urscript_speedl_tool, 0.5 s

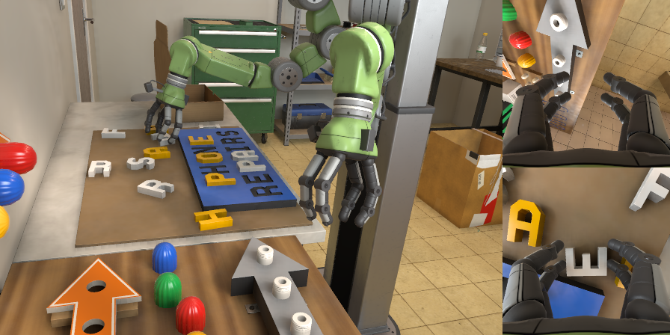R -249 441 1255, -29 93 -21, -58 0 81, 65, tips 18 -41 147, 18 40 147, -18 41 147, -18 -41 147. L 150 330 605, -9 93 -35, 86 25 45, 50, tips 18 33 147, 18 -33 147, -18 -33 147, -18 33 146. Base. Camera 1292, 2 39 92, 100 -6 0

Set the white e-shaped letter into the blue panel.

speedl(in_tool([0.018, -0.004, -0.049, -0.01, 0.00, 0.02]), a=5) # right
rq_move(132) # right
set_thumb([0.000, -0.001, 0.000]) # right
set_index([0.000, 0.000, 0.000]) # right
set_middle([0.000, 0.000, 0.000]) # right
set_ring([0.000, 0.000, 0.000]) # right
speedl(in_tool([0.000, 0.000, 0.000, 0.00, 0.00, 0.00]), a=5) # left
rq_move(153) # left
set_thumb([0.000, 0.000, 0.000]) # left
set_index([0.000, 0.000, 0.000]) # left
set_middle([0.000, 0.000, 0.000]) # left
set_ring([0.000, 0.000, 0.000]) # left
set_base([0.000, 0.000, 0.000])
